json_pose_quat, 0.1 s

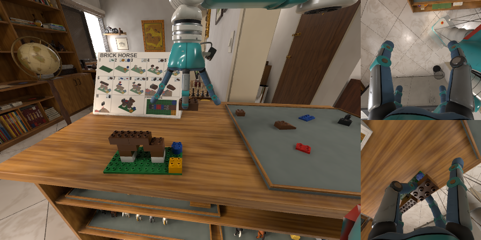R 396 -241 984, 1 0 -100, -79 61 0, 25, tips 0 -17 122, 80 0 121, 0 21 122, -80 0 120. L 305 326 1307, 0 0 -100, 0 -100 0, 126, tips 0 73 123, 73 0 123, 0 -73 123, -73 0 123. Base. Head -35 28. Camera 151 -53 1092, 72 -51 -46, -58 -82 0
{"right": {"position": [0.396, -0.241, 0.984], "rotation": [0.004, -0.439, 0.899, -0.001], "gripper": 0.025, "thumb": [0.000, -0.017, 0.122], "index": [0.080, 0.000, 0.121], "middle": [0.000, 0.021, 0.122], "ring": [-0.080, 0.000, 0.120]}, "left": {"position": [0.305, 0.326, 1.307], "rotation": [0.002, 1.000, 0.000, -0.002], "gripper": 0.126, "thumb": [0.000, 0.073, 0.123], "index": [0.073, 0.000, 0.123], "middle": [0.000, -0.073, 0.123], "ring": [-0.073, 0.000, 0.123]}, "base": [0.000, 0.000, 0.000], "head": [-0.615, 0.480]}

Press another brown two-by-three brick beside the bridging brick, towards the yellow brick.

{"right": {"position": [0.398, -0.192, 0.978], "rotation": [0.008, -0.447, 0.895, 0.002], "gripper": 0.010, "thumb": [0.000, 0.009, 0.104], "index": [0.084, 0.000, 0.118], "middle": [0.000, -0.019, 0.089], "ring": [-0.084, 0.000, 0.118]}, "head": [-0.614, 0.481]}
